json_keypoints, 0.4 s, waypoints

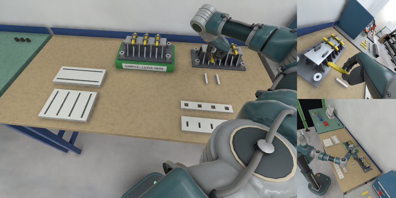R 371 -605 106, 1 -5 -100, -57 -82 4, 6, tips 15 35 124, 24 56 125, 6 57 125, -10 43 56, -22 42 51. Base. Head -35 56. Camera 110 -47 547, 46 -32 -83, -57 -82 0
{"arm": {"points": [369.8, -599.1, 226.2, 378.9, -594.5, 105.9, 363.8, -616.2, 106.8], "thumb": [14.8, 35.0, 124.1], "index": [23.9, 56.1, 125.4], "middle": [5.9, 56.8, 124.6], "ring": [-10.0, 42.9, 56.2], "little": [-22.0, 41.7, 51.1]}, "base": [0.0, 0.0, 0.000], "head": [-0.610, 0.977]}

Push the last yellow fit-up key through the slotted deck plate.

{"arm": {"points": [366.7, -618.0, 218.5, 373.9, -617.7, 98.3, 360.3, -632.4, 99.1], "thumb": [17.8, 57.5, 115.4], "index": [21.6, 44.7, 120.8], "middle": [5.4, 48.0, 120.2], "ring": [-10.2, 42.7, 56.1], "little": [-21.6, 41.7, 51.0]}}
